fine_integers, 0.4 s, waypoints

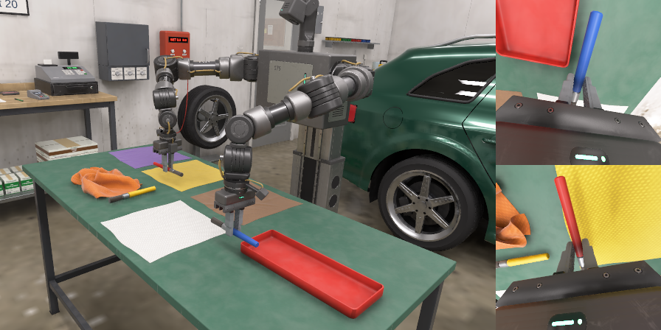R 480 -317 865, 1 0 -100, -100 -6 -1, 16. L 643 269 877, 3 1 -100, 100 -1 3, 18. Base. Camera 1303 982 1389, -67 -68 -31, -72 69 5
48019,-31742,86465,-22852,21501,-67,1584,64280,26932,87696,22241,21933,401,1844,0,0,0

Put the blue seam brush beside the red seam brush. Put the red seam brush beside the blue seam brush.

43518,-17165,86527,-22533,21842,-46,1216,58309,27229,87984,22209,22104,154,1501,1,0,-2
